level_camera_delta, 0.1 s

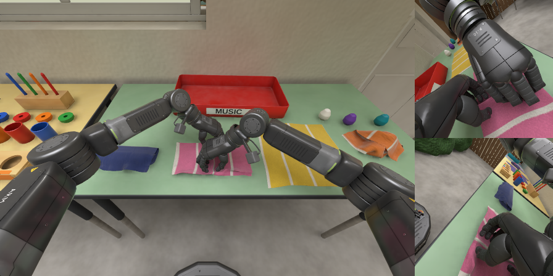R 17 497 314, -3 100 -5, -100 -3 0, 24, tips 15 29 123, 21 67 125, 4 68 125, -13 64 122, -27 66 109. L 16 497 412, 4 100 -5, -100 4 -1, 20, tips 15 -31 124, 21 -66 125, 4 -67 125, -13 -63 121, -28 -65 109. Base. Head 0 40. Camera 512, 0 74 68, 100 0 0

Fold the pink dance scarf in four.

R500504500500500500496t500503500i500498500m500499500r500498500l500499500 L499504500500500500495t500497500i500503500m500503500r500502500l500503500 B500500500
